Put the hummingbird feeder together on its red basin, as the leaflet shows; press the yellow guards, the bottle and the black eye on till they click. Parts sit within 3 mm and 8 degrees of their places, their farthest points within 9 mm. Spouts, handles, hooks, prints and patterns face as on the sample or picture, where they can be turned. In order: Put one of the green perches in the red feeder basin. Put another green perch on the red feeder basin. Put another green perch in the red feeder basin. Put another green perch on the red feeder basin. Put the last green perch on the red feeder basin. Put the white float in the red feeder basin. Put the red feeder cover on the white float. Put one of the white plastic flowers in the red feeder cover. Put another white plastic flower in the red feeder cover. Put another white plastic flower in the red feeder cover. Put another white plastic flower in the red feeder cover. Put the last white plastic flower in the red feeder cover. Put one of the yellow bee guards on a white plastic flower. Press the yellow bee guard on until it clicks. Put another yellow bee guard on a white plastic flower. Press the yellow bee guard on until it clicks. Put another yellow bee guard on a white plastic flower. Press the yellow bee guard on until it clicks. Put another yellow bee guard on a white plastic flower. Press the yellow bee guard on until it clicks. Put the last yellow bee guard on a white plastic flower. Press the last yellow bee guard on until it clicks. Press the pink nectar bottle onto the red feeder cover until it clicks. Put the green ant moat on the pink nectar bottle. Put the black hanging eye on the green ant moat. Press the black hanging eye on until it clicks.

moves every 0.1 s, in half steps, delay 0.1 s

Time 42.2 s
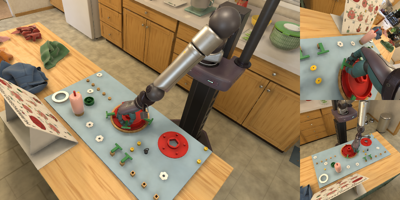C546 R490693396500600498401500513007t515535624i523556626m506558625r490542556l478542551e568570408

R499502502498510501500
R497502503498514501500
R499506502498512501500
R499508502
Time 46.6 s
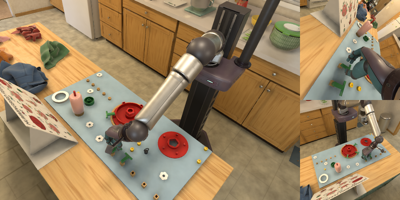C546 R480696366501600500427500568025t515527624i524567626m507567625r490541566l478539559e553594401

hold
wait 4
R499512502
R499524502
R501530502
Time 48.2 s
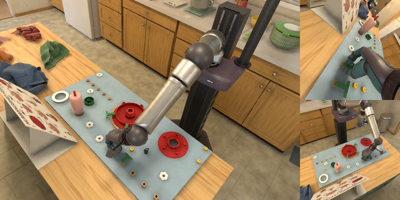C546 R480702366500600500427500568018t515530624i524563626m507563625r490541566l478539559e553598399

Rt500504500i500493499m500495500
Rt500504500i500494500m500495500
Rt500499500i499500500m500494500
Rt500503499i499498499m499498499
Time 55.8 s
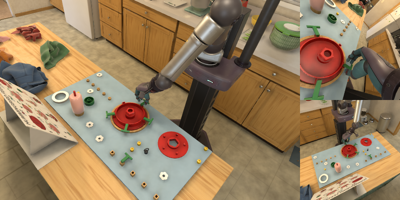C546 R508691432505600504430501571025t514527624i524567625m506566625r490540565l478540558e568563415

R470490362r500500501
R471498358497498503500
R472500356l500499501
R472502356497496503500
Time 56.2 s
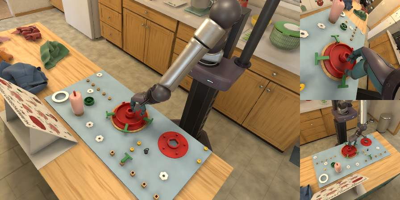C546 R503690409504600503429500571025t514527624i524567625m506567625r490540566l479540559e568564413

R472500356
R472500356495496503500e478556465
R469500357
R469500357495498503500
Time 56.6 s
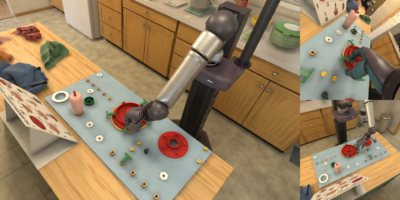C546 R498690385502600502428500569025t514527624i524567625m506567625r490540566l479539560e566573407

R468504361497498503500
R473512367497498503500
R478524389497498503500
R484534428
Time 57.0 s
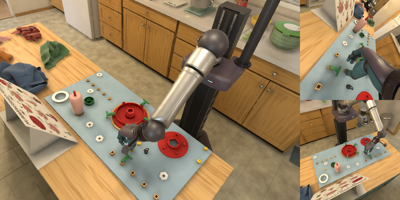C546 R493691362501600501427499569025t514527624i524567625m506567625r490540566l479539560e562585401

R491536464
R497526489
hold
hold
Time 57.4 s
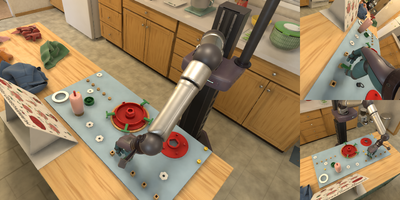C546 R491696355500600501427500568025t514527624i524567625m506567625r490540566l479539560e559596397

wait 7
R499496504
hold
hold
hold
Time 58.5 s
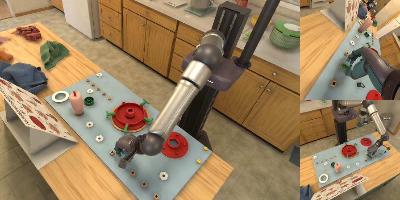C546 R492696355500600500427500568025t514527624i524567625m506567625r490540566l479539560e559597397

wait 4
R501512504
R501526504
R501532504
R501528502
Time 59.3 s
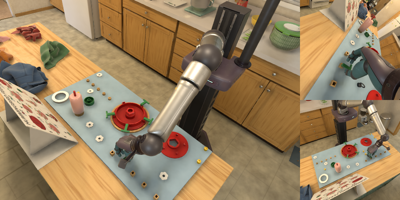C546 R492698355500600500427500568025t514527624i524567625m506567625r490540566l479539560e559597397

R499516502
hold
hold
Rt501505500i500495500m500496500
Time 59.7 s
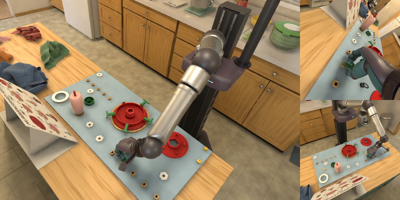C546 R492702355500600500427500568025t514527624i524567625m506567625r490540566l479539560e559600396

hold
Rt500505500i500494500m500496500
Rt500504500i500494500m500496500
Rt500504500i500494500m500496500
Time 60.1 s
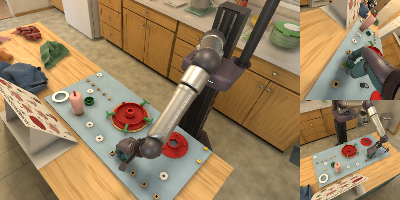C546 R492702355500600500427500568017t515531624i524562626m506563625r490540566l479539560e559600396

Rt500504500i499494500m500496500
Rt500504500i499497500m500496500
Rt500499500i499499499m500496500
Rm500498500
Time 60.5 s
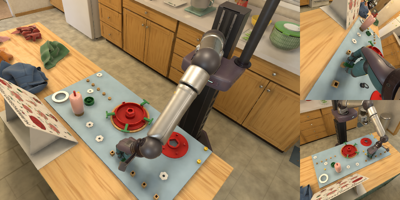C546 R491702355500600500427500568010t515534625i524558626m506559625r490540566l479539560e559600396

Rt501508498i499494498m500498499r500500499l500501499
Rt501516495i499491497m500496497r500500497l501500498
Rt502520493i498489497m499494496l501500497
R501496502m499493497r500500497l501501497
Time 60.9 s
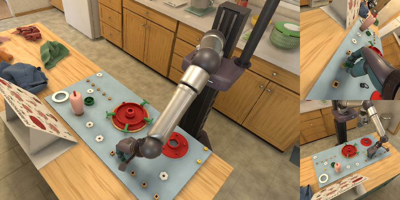C546 R491702355500600500427500568008t515534625i524557626m506558625r490540565l479539559e559600396

R501482502m499493497r500500497l501500497
R501464504t501517494i498489496r500500497l501500498
R499440510500496500500i498488496r500500497l500500498
R498426522500492500500
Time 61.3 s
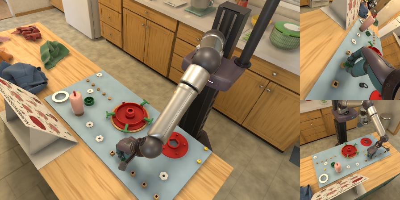C546 R492700355500600500427500568007t515536624i524557626m506558625r490540561l479539555e559599396

R493430550500480500500i498489496r500500497l500500498
R491448582500468500500e514396543
R489470605500458500500t503517494m500492496r500501498l500501498
R488484617500452500500
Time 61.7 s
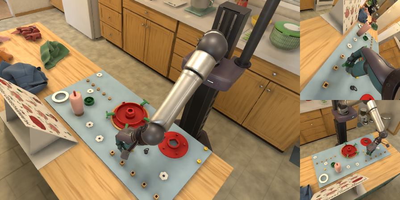C546 R491689361500600500421500561007t514535624i524556626m506558625r491540559l479539553e562586400

R488492617502450501500
R485496618502450501500r499501499l500501499
R487498619502452501500
R485498618502452501500
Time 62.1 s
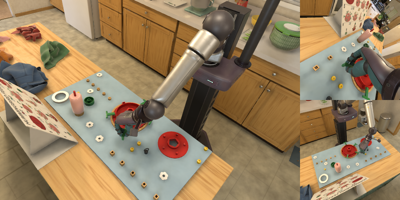C546 R489687379499600501407499538007t514535624i524556626m506558625r490541557l479541552e564571408

R487498619502452501500r500501499l500501499
R488498617502452499500
R488498617501452498500
R488498617501452498500
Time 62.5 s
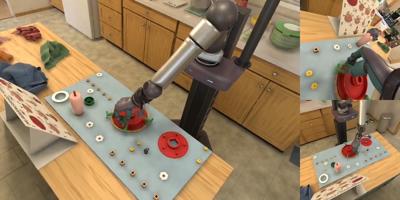C546 R486687398499600502401499511007t514535624i524556626m506558625r490542556l478542551e566565413

R488498617501452498500
R490496617500452500500e499554458
R488494615500450500500e470552471
R488496615500450500500e443548487
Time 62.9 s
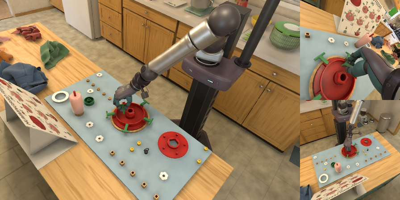C546 R484687417500600502401500484007t514535624i524556626m506558625r490542556l478542551e567570409

R487506610500454500500
R488520600500458500500
R492532570500472500500
R496536540500484500500
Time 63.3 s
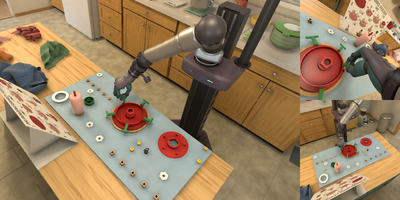C546 R482687433499600503408500461007t514535624i524556626m506558625r490542556l478542551e557577407

R500528515
R501516504
hold
hold
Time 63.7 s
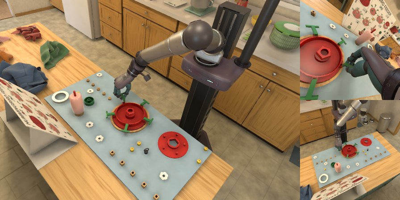C546 R481693440499600503412500452007t514535624i524556626m506558625r490542556l478542551e550583408

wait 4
R502498501
hold
R502500501
hold
R500500500
hold
hold
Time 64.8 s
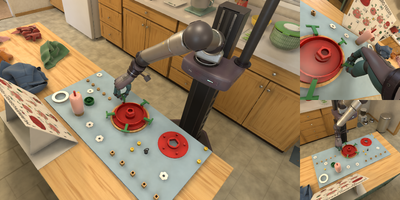C546 R481693440499600503412500452007t514535624i524556626m506558625r490542556l478542551e550583408

Rt504517494r500501500
hold
hold
hold
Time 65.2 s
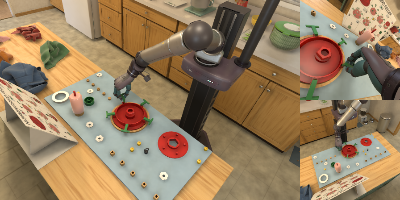C546 R481693440499600503412500452007t515535624i524556626m506558625r490542556l478542551e550583408

R501500502497504503500
R501500502497508505500
R501502502497512505500
R502504501497510505500
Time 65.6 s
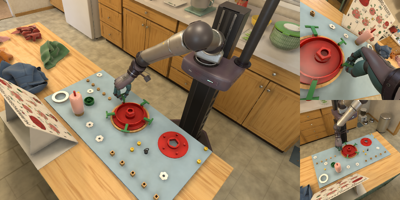C546 R481693440498600502411499454007t515535624i524557626m506558625r490543556l478542551e550583407

R502508501
R502512501
R501514502
R501514502e496520491
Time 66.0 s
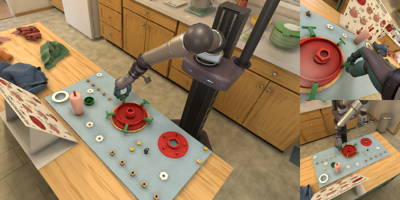C546 R481694439495600501410496457007t515535624i524557626m506558625r490543556l478542551e550585406

R501514502
R499514502
R499514502
R499510502
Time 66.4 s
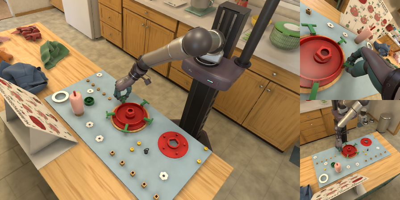C546 R481697440495600501410496457007t515535624i524557626m506558625r490543556l478542551e550588405

hold
hold
hold
Rt502514495i498491496m499494497
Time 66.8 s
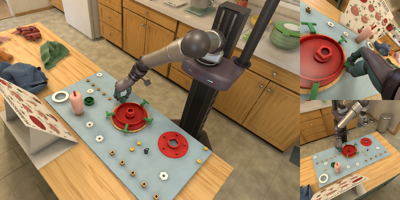C546 R481698440495600500410496457007t515535624i524557626m506558625r490543556l478542551e549589405

Rt501506499i499496499m500497499
Rt500499500i500501500m500501500
Rt500497500i500503500m500503500
Rt500496500i500505500m500505500
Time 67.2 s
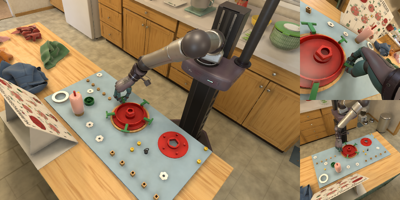C546 R481698440495600500410496457010t515533625i524558626m506559625r490543556l478542551e549589405

Rt500494499i500509499m500507500r500500503l500498503
Rt500496500i500507500m500504501r500499504
Rt500498500i500504500r500498507l501498506
R502498501l500500504
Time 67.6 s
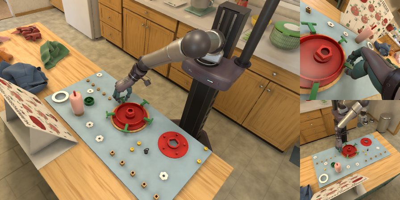C546 R481698440495600500410496457022t515528624i524566626m506565625r490542559l478540553e549589405

R499482502i500499500r499500503l500500502
R498460501t500498500i500502500m500503500r500500502l500500502
R468450504500504500500t500486500i500514500m500515500r500500502
R432452507501508498500t500474500i500526500m500527500e484466529
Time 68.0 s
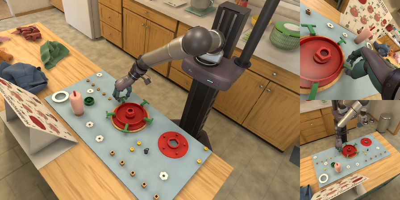C546 R481695439495600500410496457024t515527624i524567626m506566626r490541564l478540557e550587405

R394470511501512498500t500465499i500534499m500535499r500500502l501500501
R372486514499516498500t500472498m500528499l501500501
R364498514498516499500i500514498
R364504514498516499500i500505499l500499501e428532539
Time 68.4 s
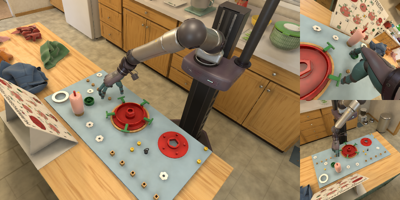C546 R465690441497600501407497464096t515492624i524602625m506603625r490541566l479540559e545583411

R364504514500516500500r500499500e428542537
R364506512500516500500i500501500e430548537
R364504512500516500500e432554538
R364506512498516499500e431562542
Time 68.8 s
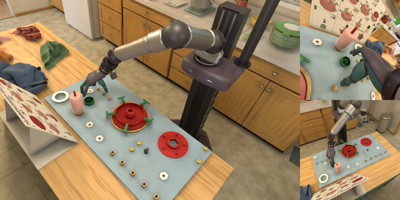C546 R442691443498600500404498472096t515489623i524605625m506606625r490540566l479539559e533588417

R364506512498516499500e433574542
R364504512498516499500
R364504514500516500500
R364504512500516500500
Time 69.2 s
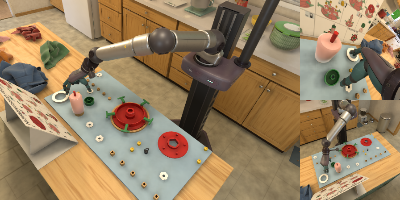C546 R422692444499600500402499480096t515489623i524605625m506606625r490540566l479539559e521600424

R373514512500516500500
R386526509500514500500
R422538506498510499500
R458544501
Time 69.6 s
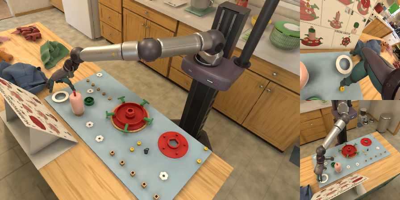C546 R398695447500600500401500489096t515489623i524605625m506606625r490540566l479539559e511617436

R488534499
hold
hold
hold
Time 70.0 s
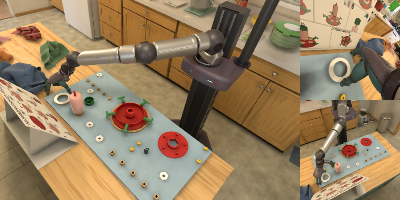C546 R395700446500600500400500491096t515489623i524605625m506606625r490540566l479539559e507626444

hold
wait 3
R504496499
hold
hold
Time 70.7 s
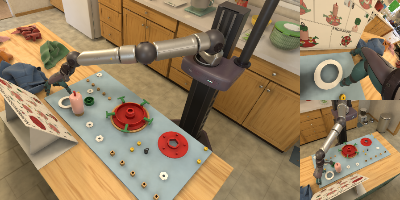C546 R395700446500600499400500491096t515489623i524605625m506606625r490540566l479539559e507626444

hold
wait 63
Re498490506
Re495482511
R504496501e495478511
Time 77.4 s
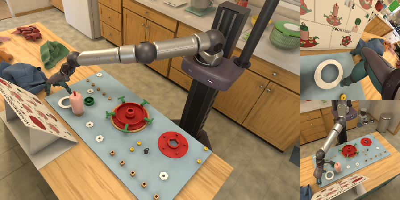C546 R395700446500600500400500491096t515489623i524605625m506606625r490540566l479539559e507626444

Re495478511
R514488504
R528478505e509446482
R560474510e523412459
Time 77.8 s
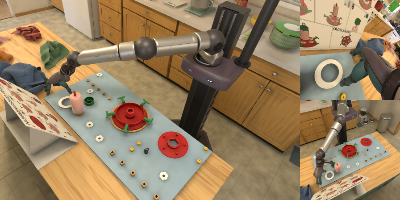C546 R396700447500600499400500491096t515489623i524605625m506606625r490540566l479539559e507622445

R596482513500498500500e537380454
R626490517e543364464
R642498519502496499500
R646500520502496499500
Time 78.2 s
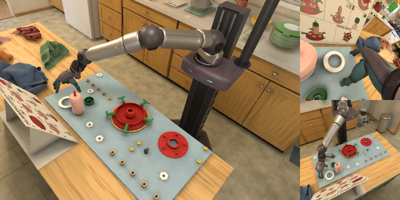C546 R410697449499600499400499490096t515489623i524605625m506606625r490540566l479539559e512604439

R645502522
R645500522501496498500
R643502523501496498500
R630500516501498498500
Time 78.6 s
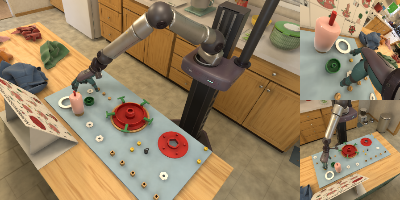C546 R433697452499600500401499488096t515489623i524605625m506606625r490540566l479539559e518583443

R608502506501504498500
R549500488501512498500
R476502473501518498500
R421502463500520500500
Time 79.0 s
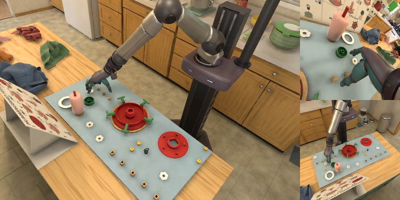C546 R448697452500600500400500491096t515489623i524605625m506606625r490540566l479539559e525575439

R396498464500520500500e435514644
R395494466499518502500e436530642
R391490465499520502500e439556614
R385494457500520500500e443584568
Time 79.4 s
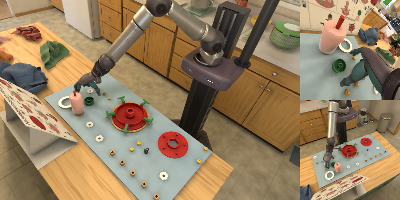C546 R432698446500600500400500502096t515489623i524605625m506606625r490540566l479539559e516577457

R378496453500522500500e449602530
R382498454500520500500e453614504
R411508468499516502500
R445518479499510502500
